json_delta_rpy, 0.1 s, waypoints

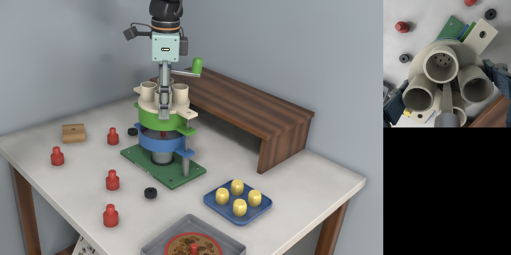R 580 18 172, 0 -1 -100, 63 78 -1, 123. Base. Camera -9 -680 607, 62 63 -48, 73 -68 6

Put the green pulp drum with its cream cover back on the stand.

{"arm": {"position": {"x": 0.2, "y": 0.0, "z": -7.2}, "rotation": {"roll": 0.2, "pitch": 0.2, "yaw": -0.5}, "grip": 0.76}, "base": {"forward": 0.1, "left": 0.2, "turn_left": 0.0}}
